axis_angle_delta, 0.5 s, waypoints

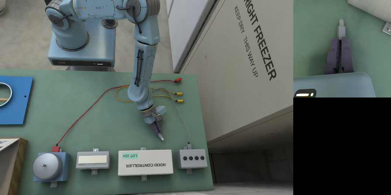R 549 415 822, 72 44 -54, 60 -79 16, 5. Camera 743 259 1653, -39 12 -91, 3 99 12

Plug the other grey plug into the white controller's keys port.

position: 0.0 0.0 -0.3; rotation: -0.94 0.34 0.04 0.5; gripper: 1.9
